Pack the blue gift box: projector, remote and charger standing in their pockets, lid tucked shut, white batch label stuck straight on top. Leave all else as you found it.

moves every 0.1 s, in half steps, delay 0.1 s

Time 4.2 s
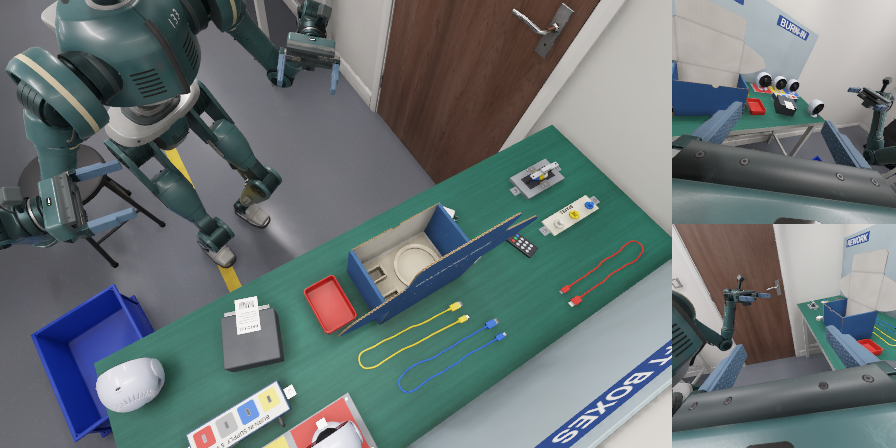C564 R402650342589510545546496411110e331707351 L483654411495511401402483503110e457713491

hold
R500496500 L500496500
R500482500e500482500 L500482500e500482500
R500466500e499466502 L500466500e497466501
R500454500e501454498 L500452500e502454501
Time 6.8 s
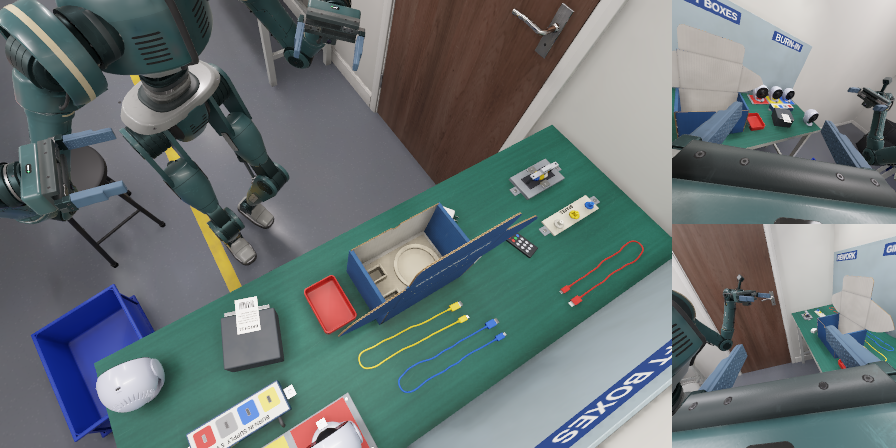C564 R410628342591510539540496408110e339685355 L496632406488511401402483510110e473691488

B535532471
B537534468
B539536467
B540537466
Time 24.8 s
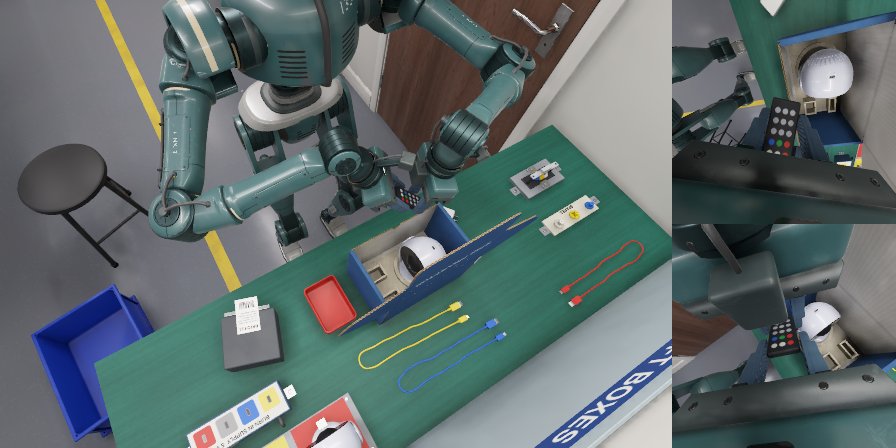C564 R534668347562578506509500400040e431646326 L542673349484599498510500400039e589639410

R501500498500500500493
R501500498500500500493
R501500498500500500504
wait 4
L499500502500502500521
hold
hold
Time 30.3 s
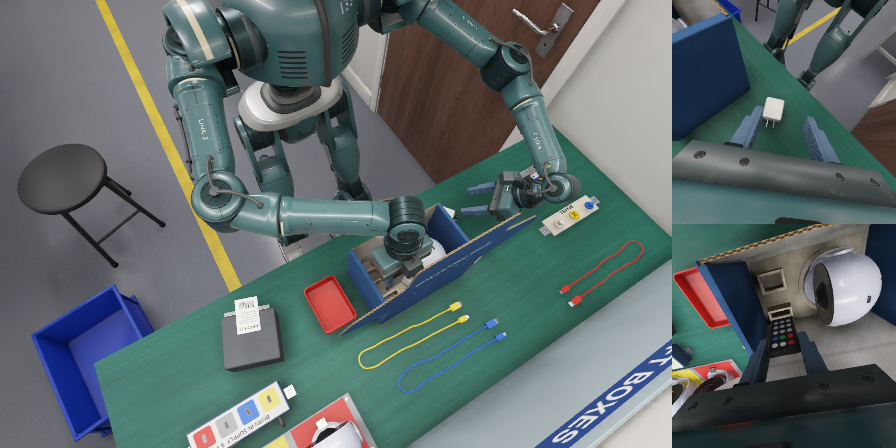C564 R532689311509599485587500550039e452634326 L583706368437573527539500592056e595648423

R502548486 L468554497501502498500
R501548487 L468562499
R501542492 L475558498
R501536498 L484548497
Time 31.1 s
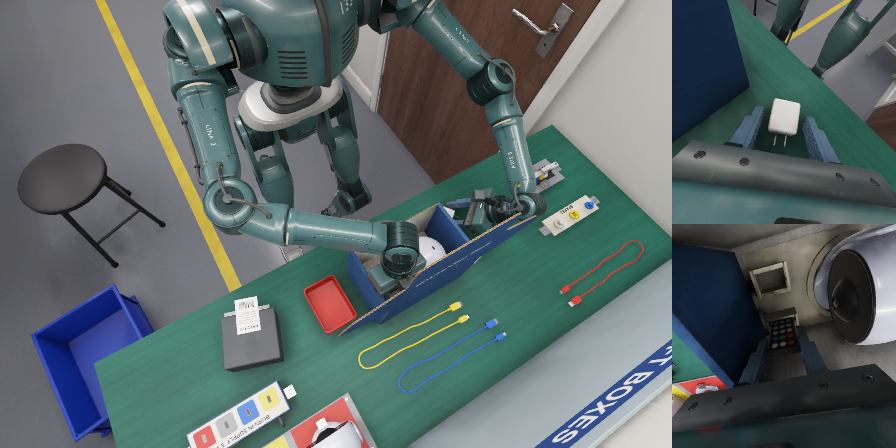C564 R532706307508599485587500550039e454642328 L575724368438573528540499592052e589656419

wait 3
L500500500500500500493
hold
hold
R500500500500500500512 L504488500500500500504
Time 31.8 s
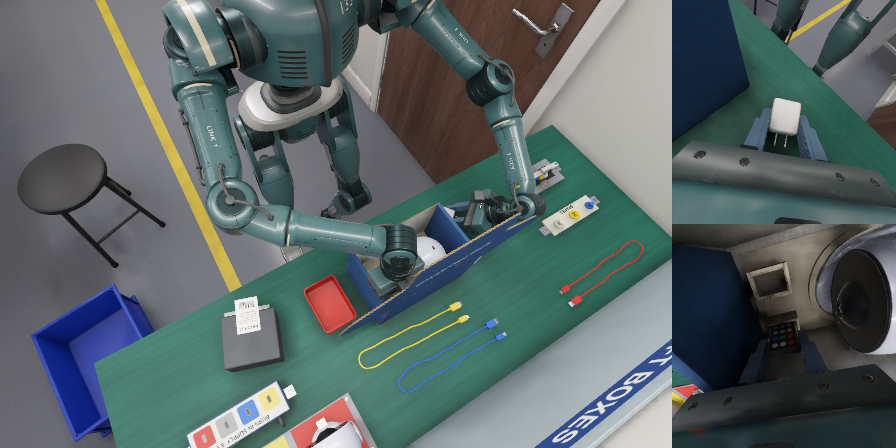C564 R532709308508599485587500550039e455643328 L575724368438573528540500592036e589656419

R500498500 L508474501
R500484500 L513454501500498500500
R500466500 L510440502501494503500
R500436500 L495430507502480512500
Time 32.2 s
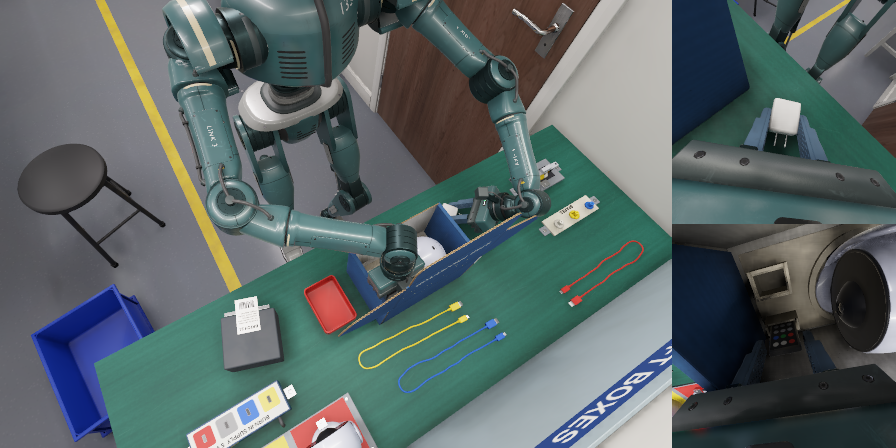C564 R532708308508599485587500550051e454642328 L576719368438573527540499592036e591654421

R498412504 L476426510505466519500
R498398514506508502500 L463422510506454527500
R496400531514518508500 L456420507505448530500e533490590
R495420552528530512500 L454422500502444531500
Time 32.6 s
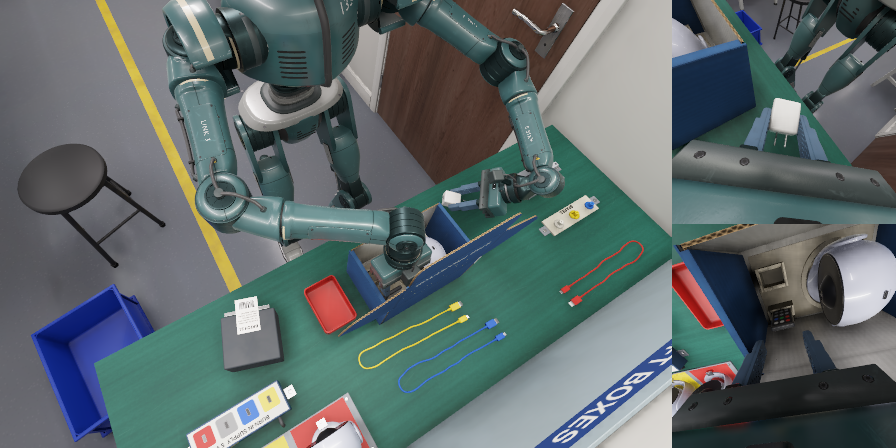C564 R532688309507599488589499546051e454632326 L571702369423563510513500599036e600650438

R492442570539542515500 L453426493497444532500
R491454577544550514500 L447432486495444533500
R494452576545550511500 L446438479491444531500
R497454573548550505500 L442444473489442530500
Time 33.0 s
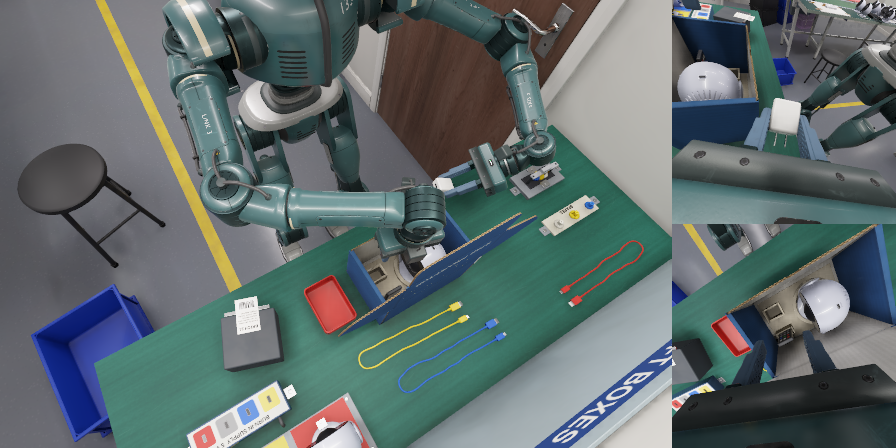C564 R531675324498599515599499516051e458630327 L561686368414544475473500596036e603650457

R500458567548550501500 L439448465486442529500
R501462559547550496500 L435454459482444527500
R503462554546550494500 L434458457478444526500
R506464548543546490500 L439462459478446521500
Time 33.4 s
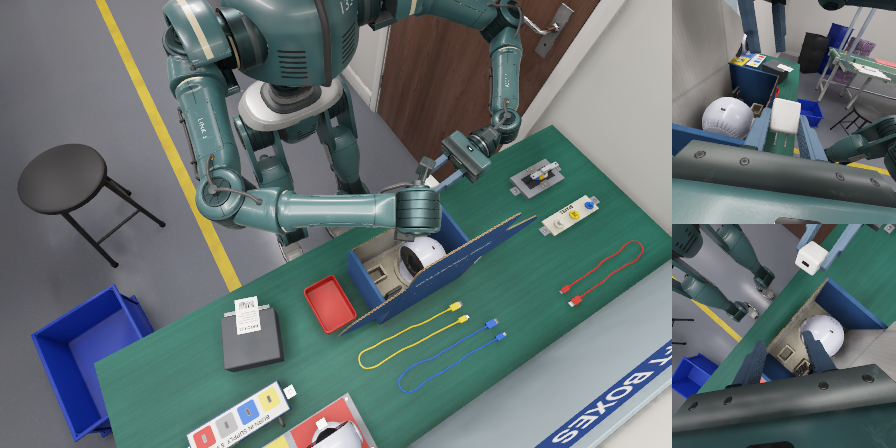C564 R531666338511588546598499479051e452635325 L547676360425522438436500577036e601652468

R509468541540544487500 L447466462480450517500
R507476529529534488500 L462474471484464513500
R504486517518522493500 L477484482490476509500
R503494508509510495500
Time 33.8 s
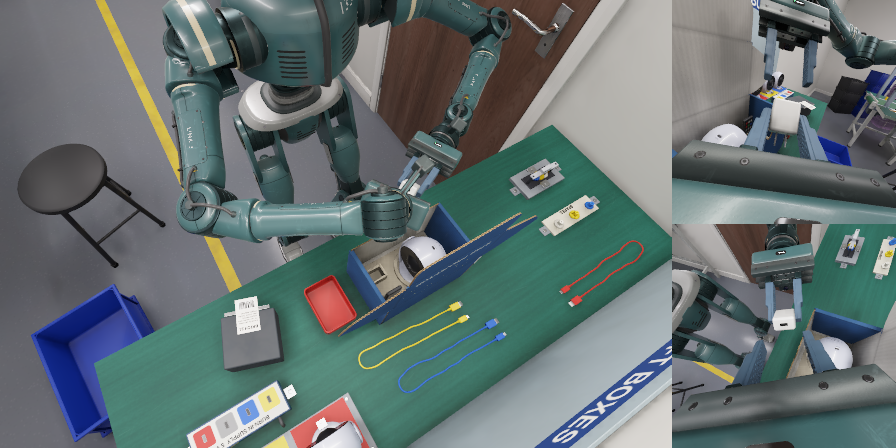C564 R532660345532574560589500453051e444641325 L538669354445506417416500555036e598659468

hold
L500500500
hold
R500502500
R502508505
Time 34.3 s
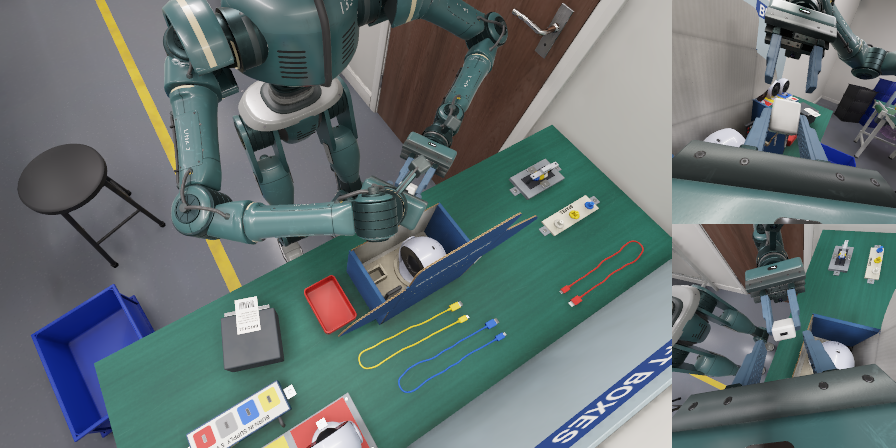C564 R533660346536571561586499449051e442642325 L537669353449504414414500551036e597661468

R506516511499500502500
R511524520
R514530523499500502500
R513526521499500502500
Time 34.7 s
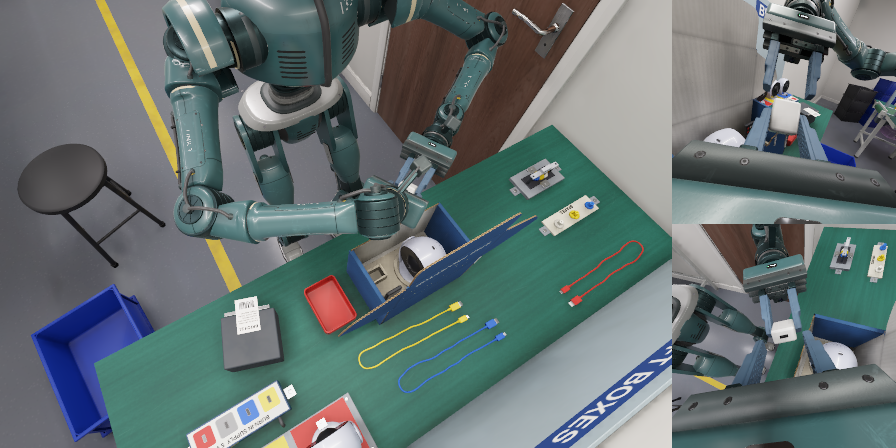C564 R534663349535571561586500450051e444644326 L537669353449504414414500551036e597661468

R509518515
R503510508
R501504503
hold
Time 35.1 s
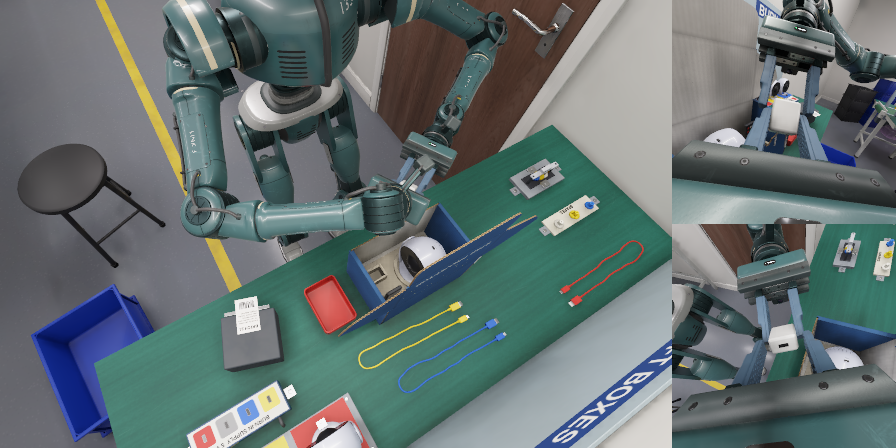C564 R536667352535572560586501450051e444646326 L537669353449504414414500551036e597661468

R500498500500500500480
hold
hold
hold
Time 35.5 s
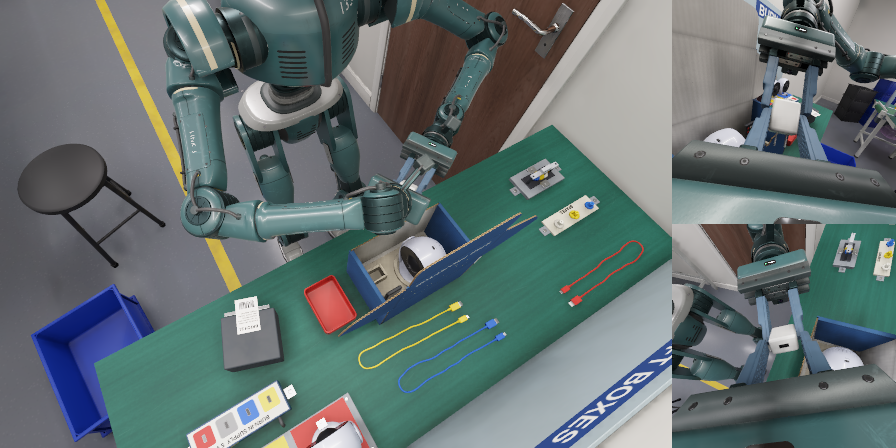C564 R536667352535572560586501450040e444646326 L537669353449504414414500551036e597661468

R500500500500500500493 L500500500500498500500
hold
hold
hold
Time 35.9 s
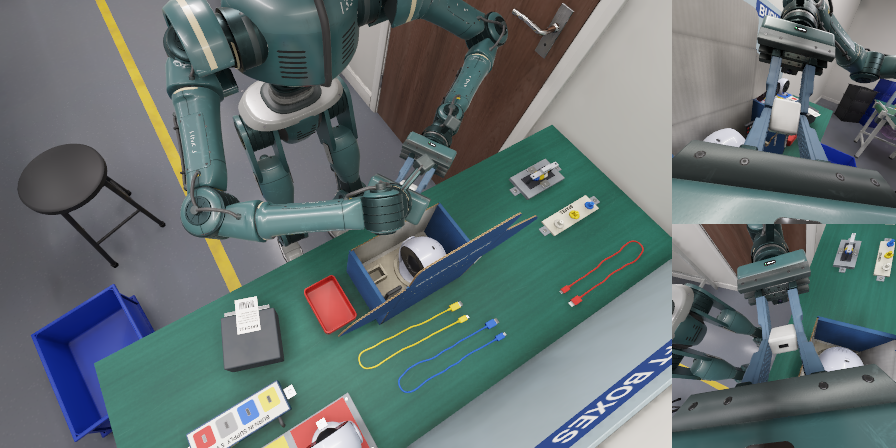C564 R536667352534572561587501450035e444646326 L537669353449504414414500551036e597661468

L501500498500500500521
hold
L500500500
hold
hold
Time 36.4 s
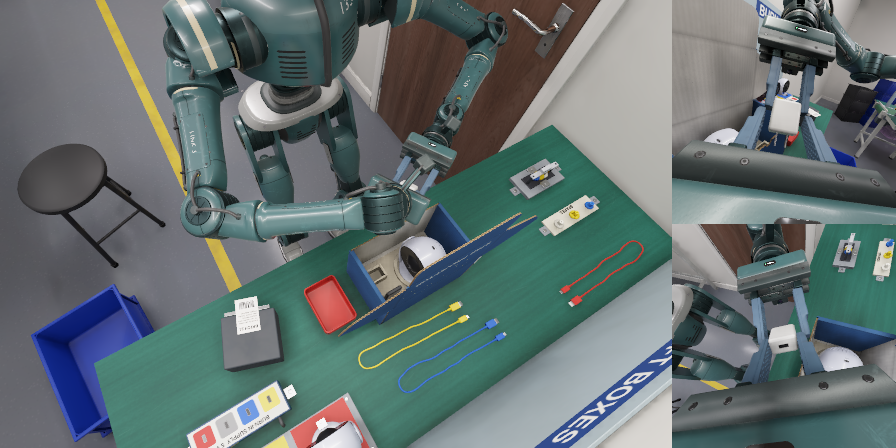C564 R536667352535572560586501450035e444646326 L537669353449504414414500551056e597660468

hold
L504502506
L510506517
R498494495 L524510536501500498476
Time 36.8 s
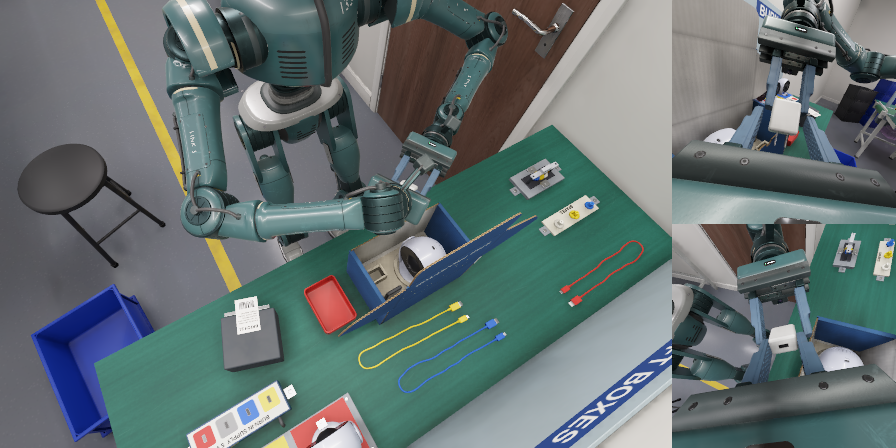C564 R536667352535572560586501450035e444646326 L537669353450504414414500551057e597661468

R493484486 L541514552501502498500
R490482476497512503500 L563508542509508495500
R491492470490532509500 L584490507519514486500e533432505
R493506466486550513500 L600472475526520480500e545426467
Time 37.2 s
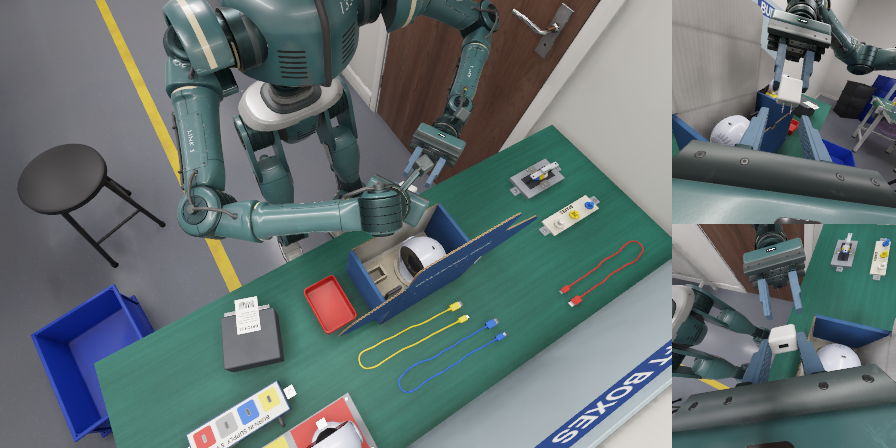C564 R535664349536573559585501447035e443644326 L545671362447507415415500553038e595659480

R495514465485560515500 L611466464532522477500e538442447
R496518468486564518500e472486495 L613462463532524475500
R494518467487564521500 L613462463531526472500
R492518468489564521500 L610466460532526470500
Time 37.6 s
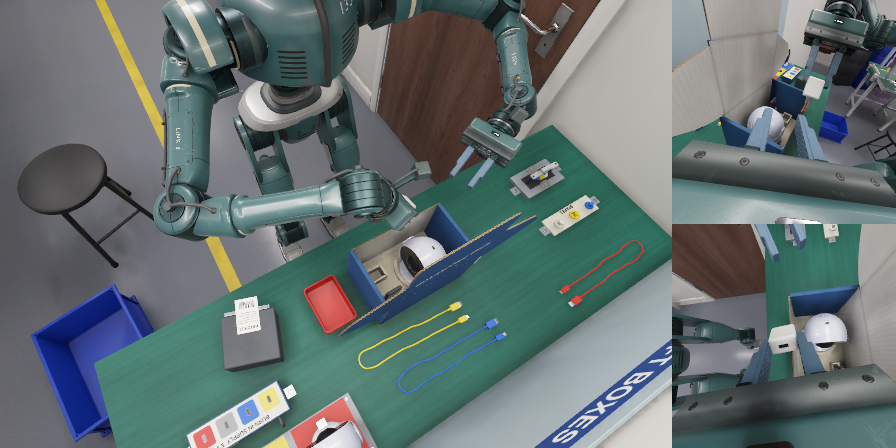C564 R533667342546582533556501417035e435640324 L568664356438533429425501566033e603646470

R491518470492564523500 L610470456532526466500
R490516472495562522500 L602476454528526464500
R491516475498556521500 L585486454525524467500
R489514476500554522500 L568496453521522470500e474434376
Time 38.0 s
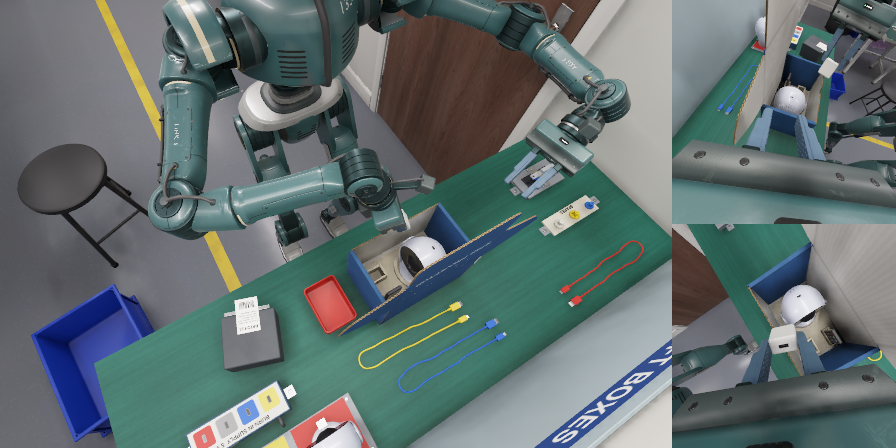C564 R532670335541591506513501401035e436636323 L591658346438561451439501579033e605639444

R487514475503558523500 L549500462515518476500
R487516475505564524500 L531502472509512484500
R486516477508566523500 L514506487
R487516479508564521500
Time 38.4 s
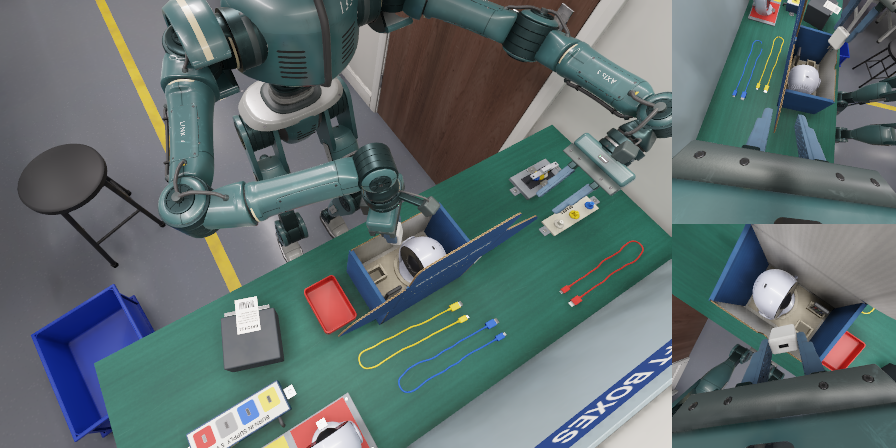C564 R529674330526596493470501405035e442633323 L602657339443576467450500586033e599628422

R487514479511564520500 L501502498499500497500
R487518479514564519500
R488530482516562518500
R490548487516554513500
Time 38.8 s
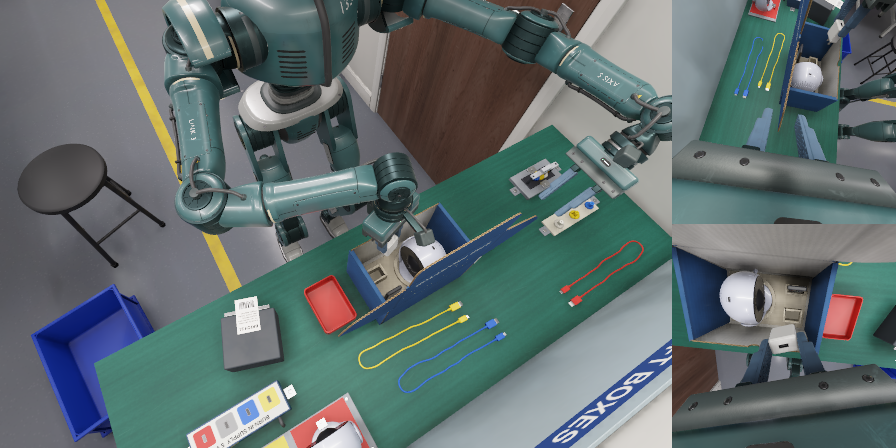C564 R526677325508599493429501429035e448633324 L603657338445577468450501587033e598627421

R495570491509534508500
R497582497
R500570500
R502546501
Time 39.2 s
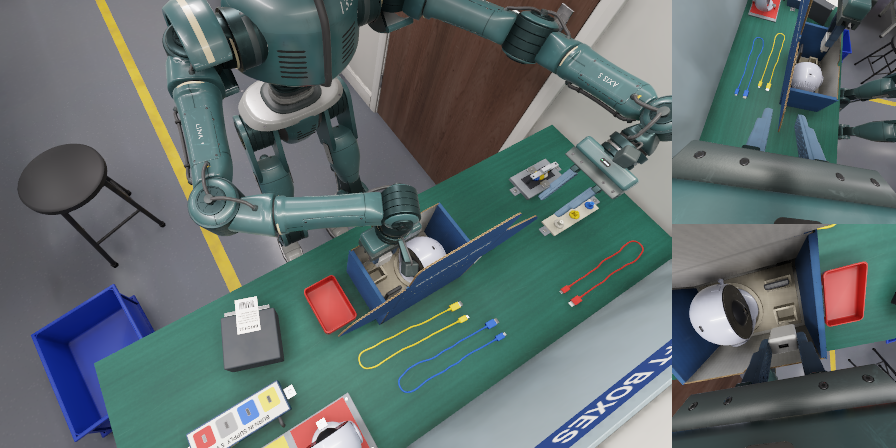C564 R525690324499600500413499450035e450639326 L603657338445577468450501587033e598627421

R502522501
R500506500
hold
hold
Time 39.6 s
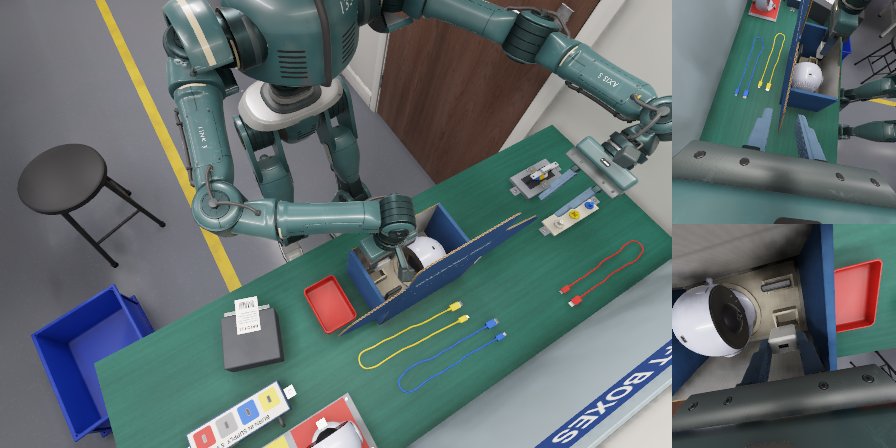C564 R525697324500600500414500450035e450642327 L603657338445577468450501587033e598627421

R501510498498500504500
R502522496494502508500
R502532496493502510500
R502536496494502508500
